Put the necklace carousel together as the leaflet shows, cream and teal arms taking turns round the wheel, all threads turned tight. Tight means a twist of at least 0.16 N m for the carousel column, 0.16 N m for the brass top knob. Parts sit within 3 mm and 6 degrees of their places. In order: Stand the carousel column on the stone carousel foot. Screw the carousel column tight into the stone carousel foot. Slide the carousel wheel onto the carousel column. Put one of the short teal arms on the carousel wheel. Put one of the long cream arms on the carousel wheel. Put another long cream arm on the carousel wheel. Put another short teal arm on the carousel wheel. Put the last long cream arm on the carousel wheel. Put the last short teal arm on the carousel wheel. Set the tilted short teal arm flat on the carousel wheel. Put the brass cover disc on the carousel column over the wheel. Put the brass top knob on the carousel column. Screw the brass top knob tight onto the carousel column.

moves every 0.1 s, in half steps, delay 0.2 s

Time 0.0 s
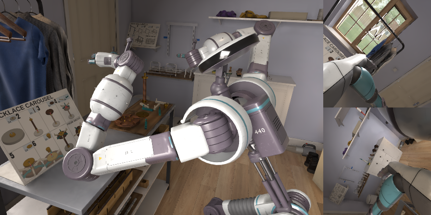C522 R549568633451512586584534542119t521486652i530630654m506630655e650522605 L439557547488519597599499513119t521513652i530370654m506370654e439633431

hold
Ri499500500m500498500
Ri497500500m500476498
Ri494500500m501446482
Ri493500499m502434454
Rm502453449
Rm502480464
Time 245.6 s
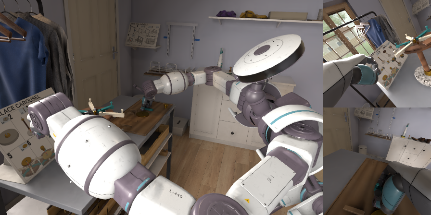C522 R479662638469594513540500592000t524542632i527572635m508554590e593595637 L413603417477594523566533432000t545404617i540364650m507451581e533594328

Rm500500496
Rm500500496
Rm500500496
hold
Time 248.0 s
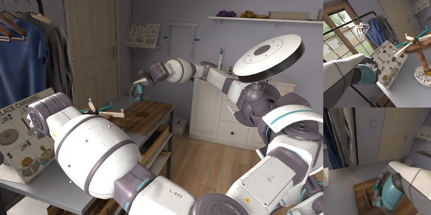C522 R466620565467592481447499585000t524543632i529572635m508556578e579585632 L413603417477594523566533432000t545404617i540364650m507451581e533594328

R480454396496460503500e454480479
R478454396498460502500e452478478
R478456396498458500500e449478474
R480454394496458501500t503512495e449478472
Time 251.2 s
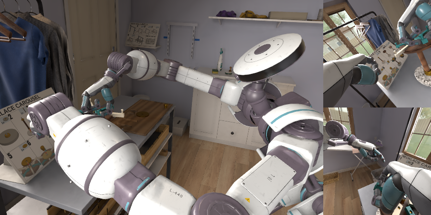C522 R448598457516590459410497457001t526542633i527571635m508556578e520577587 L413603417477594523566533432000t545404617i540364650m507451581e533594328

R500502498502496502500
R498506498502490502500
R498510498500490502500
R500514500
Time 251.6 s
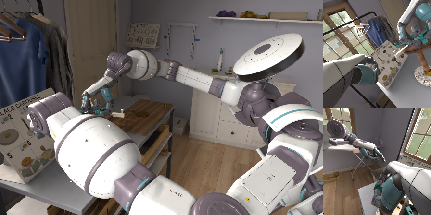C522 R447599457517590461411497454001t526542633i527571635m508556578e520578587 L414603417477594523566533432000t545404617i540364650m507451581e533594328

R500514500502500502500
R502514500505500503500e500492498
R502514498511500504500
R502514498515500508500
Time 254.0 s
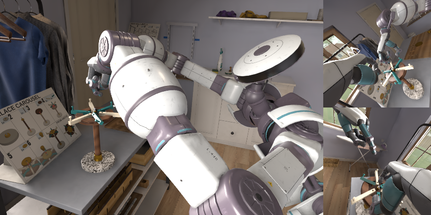C522 R452583487504598483422492438032t523522638i524594639m508554592e533570601 L454566442466593515546531417000t545404617i540364650m507451581e537576326

R518514617508482511500t499499501e564532564 L553502607495510507500
R518524615508482513500e565532560 L553500607495508507500
R517532613508484511500t501500500 L552502605497508507500
R517536611506484511500t501500500m500500501 L550502603497510507500e462472553
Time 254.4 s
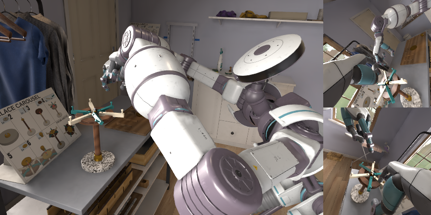C522 R456585511497599488431490428038t521518643i523598645m508554592e546575614 L465565463462591514539530413000t545404617i540364650m507451581e530570334

R517540609506484511500t501500500 L548506603497510509500e463470557
R517546609506484513500 L544514606495510509500e460470566
R517548609506484511500 L541522609495510509500
R517548609504484511500 L535530608497510509500
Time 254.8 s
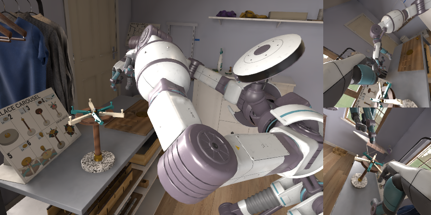C522 R459593533489599492441487420038t522518643i523598645m508554593e561583624 L475567484458590514532529410000t545404617i540364650m507451581e522565346

R517546609504486511500 L530538606497510509500e456496576
R517548609504486513500 L523548602497510509500e460498576
R517546609504486513500 L517554599498510511500e462504575
R517546609502484512500 L508562596498510511500
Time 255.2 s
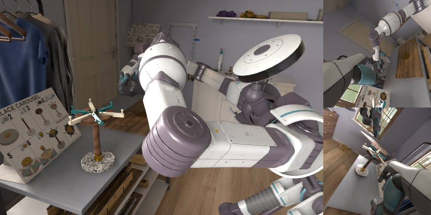C522 R462602556481598493451484414038t522518643i523598645m508554593e577589632 L481574506454587515524528407000t545404617i540364650m507451581e513563362

R516546607502484512500 L504570593497510509500
R515548609502486514500 L495576588497510509500
R517550609502486514500 L492580585498510511500e469536568
R517546609502486514500e534504508 L489582581498510511500e473540566
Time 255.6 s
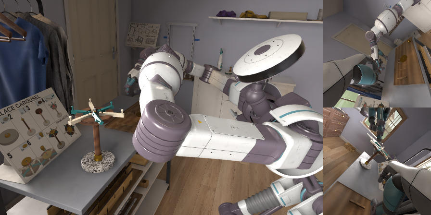C522 R465612578473596492462481409038t522518643i523598645m508554593e591593636 L482588525449585516516527405000t545404617i540364650m507451581e505568378

R518546608502486512500e544502509 L489582577500508510500e475546565
R517548611502486512500e540500507 L487586577499508508500e477552565
R517548611500486514500 L485586578499510508500e479556568
R517548611500486514500 L487584579500510510500e483556566
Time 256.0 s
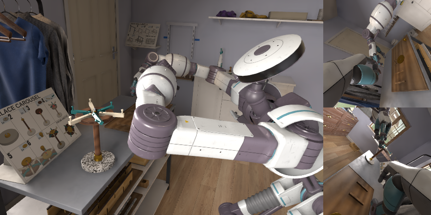C522 R469621600465593489474479406038t522518643i523598645m508554593e600594638 L480604541445582518509527404000t545404617i540364650m507451581e500576392

R517550609500486512500 L485586578500510510500e487556565
R515546609500486512500 L487582577500510510500
R517550609500486512500 L486586575500508510500
R517550611498486513500 L485588578500508510500
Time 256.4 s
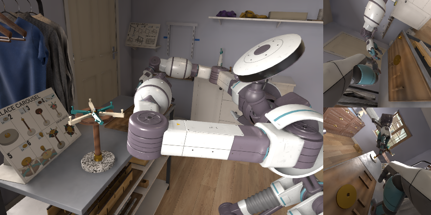C522 R472631622457589484486476404038t522518643i523598645m508554593e604594638 L477621557441578521500526404000t545404617i540364650m507451581e497587406

R515550609498486513500 L485586578500510510500e499558567
R513550599500488510500 L487582567499508508500e502552559
R510552582499490508500 L491576552501506506500e504552546
R506550550501494506500 L495564529501504504500
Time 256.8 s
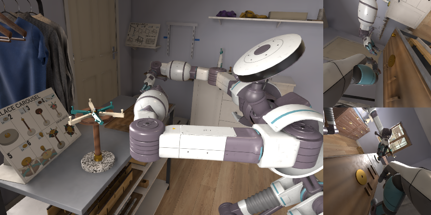C522 R475641644451584478498473404038t522518643i523598645m508554593e599597638 L475638573438575524493525403000t545404617i540364650m507451581e497598420

R501544520 L496548511
R500526502502500500500 L498524500
L500508498
hold
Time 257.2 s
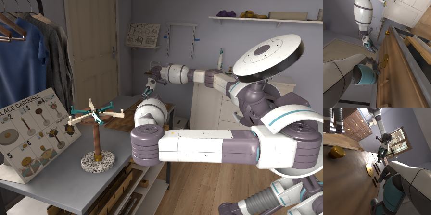C522 R476649650449583476501473404038t522518643i523598645m508554593e595599637 L474649577437573525491525404000t545404617i540364650m507451581e498606424

R500500500
hold
Rt506502501i499504501m500500501
Rt535518502i500521502m499500518
Rt560543491i504549496m497536555
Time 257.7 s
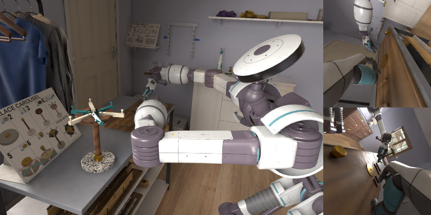C522 R476649650449583476501473404038t524518643i523599645m508554593e595599637 L474649577437573525491525404000t545404617i540364650m507451581e498606424

Rt561566472i510563482m497600552
Rt531577455i513552475m499624514
Rt490570456i511527481m501591481
Rt478545470i506510490
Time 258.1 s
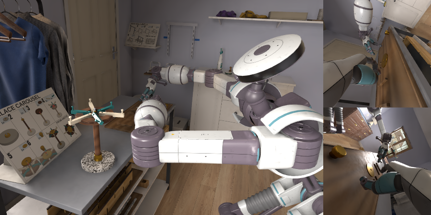C522 R476649650449583476501473404052t596583619i531666631m505646653e595599637 L474649577437573525491525404000t545404617i540364650m507451581e498606424

Rt485519488i503501499m500507494
Rt495499504i502491509m500471517
Rt492485517i502479518m500402515
Rt481477523i503474520m501375466
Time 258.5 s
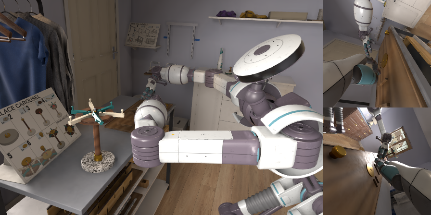C522 R476649650449583477501473404028t577626593i538673625m506675639e595599637 L474649577437573525491525404000t545404617i540364650m507451581e498606424

Rt473477517i502473517m501408432
Rt477484511
Rt488493503i499489505m500496476
Rt496497500m500500492
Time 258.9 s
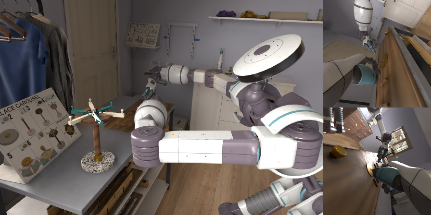C522 R476649650449583477501473404000t549600617i541641648m507549591e595599637 L474649577437573525491525404000t545404617i540364650m507451581e498606424

Rt499498500m500501493
R499510496 L501512504
R499524494t499498500 L502534512
R496540490 L501550516502500500500
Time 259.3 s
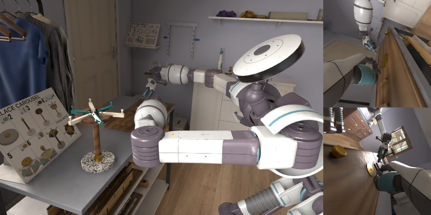C522 R476650650449583477501473404000t545597617i540636649m507549581e595599637 L474649577437573525491525404000t545404617i540364650m507451581e498607424

R496546490 L498552514
R496546490 L500542510e509552507
R499536492 L503530506e511552502
R501526494 L502518502e508538501
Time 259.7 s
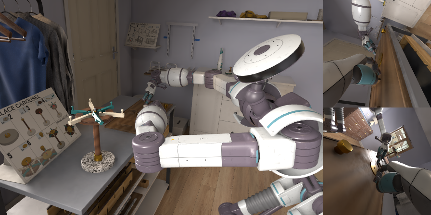C522 R476658648449583476501473404000t544596617i540636649m507549580e595601637 L474659580437573526491526404000t545404617i540364650m507451581e500616426

R502518498 Le504516499
R500512500
hold
hold
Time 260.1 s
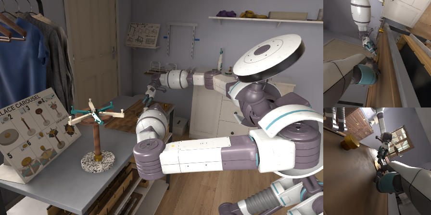C522 R476662647449583476501473404000t544596617i539637649m507549580e594602637 L474661580437573526491526404000t545404617i540364650m507451581e501621426

Ri501499501
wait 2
R500502498 L498502502
R499502494i501499500 L499502506
R500502490 L500502510
